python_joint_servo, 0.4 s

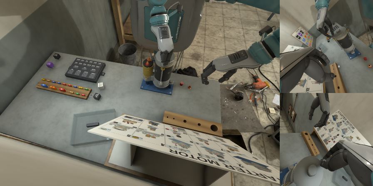R joints 125 11 -104 113 72 -65 86, 435 59 253, 1 1 -100, 91 41 2, 0, tips 15 37 124, 16 59 126, 6 44 64. L joints 105 60 -86 95 119 -71 -43, 495 250 263, 0 0 -100, -24 97 0, 36, tips 15 -21 124, 24 -72 125, 6 -72 125. Torso joints 290. Base. Camera 847 83 668, -49 -16 -85, -26 97 -4
right.servo_j([2.180, 0.194, -1.817, 1.974, 1.255, -1.130, 1.509])
right.gripper.move(0.000)
right.move_thumb(0.015, 0.037, 0.124)
right.move_index(0.016, 0.059, 0.126)
right.move_middle(0.006, 0.044, 0.064)
left.servo_j([1.830, 1.050, -1.507, 1.654, 2.071, -1.246, -0.755])
left.gripper.move(0.036)
left.move_thumb(0.015, -0.021, 0.124)
left.move_index(0.024, -0.072, 0.125)
left.move_middle(0.006, -0.072, 0.125)
torso.move(0.290)
base.move(0.000, 0.000, 0.000)

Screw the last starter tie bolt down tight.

right.servo_j([2.100, 0.323, -1.792, 1.934, 1.396, -0.864, 0.860])
right.gripper.move(0.004)
right.move_thumb(0.015, 0.034, 0.125)
right.move_index(0.016, 0.061, 0.126)
right.move_middle(0.006, 0.044, 0.066)
left.servo_j([1.828, 1.050, -1.508, 1.653, 2.071, -1.245, -0.757])
left.move_thumb(0.016, -0.021, 0.124)
left.move_index(0.023, -0.072, 0.125)
